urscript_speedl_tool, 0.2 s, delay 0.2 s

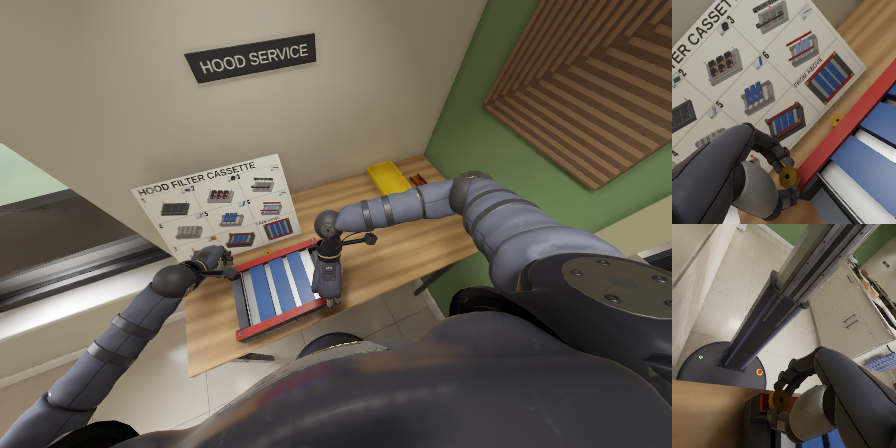R -5 649 176, 0 100 0, -5 0 -100, 20, tips 16 29 124, 24 64 125, 6 64 125, -10 43 55, -22 42 51. L -334 653 248, -1 100 0, 13 0 -99, 21, tips 15 -29 124, 23 -64 125, 6 -64 125, -10 -43 56, -22 -41 51. Base. Head -18 58. Camera 747, 0 85 53, 100 0 0

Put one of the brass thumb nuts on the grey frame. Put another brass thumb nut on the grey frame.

speedl(in_tool([-0.002, -0.003, 0.009, 0.00, 0.00, 0.00]), a=5) # right
rq_move(240) # right
set_thumb([0.000, 0.000, 0.000]) # right
set_index([0.000, 0.000, 0.000]) # right
set_middle([0.000, 0.000, 0.000]) # right
set_ring([0.000, 0.000, 0.000]) # right
set_little([0.000, 0.000, 0.000]) # right
speedl(in_tool([0.000, 0.000, 0.000, 0.00, 0.00, 0.00]), a=5) # left
rq_move(240) # left
set_thumb([0.000, 0.000, 0.000]) # left
set_index([0.000, 0.000, 0.000]) # left
set_middle([0.000, 0.000, 0.000]) # left
set_ring([0.000, 0.000, 0.000]) # left
set_little([0.000, 0.000, 0.000]) # left
set_base([0.000, 0.000, 0.00])
set_head([0.00, 0.00])
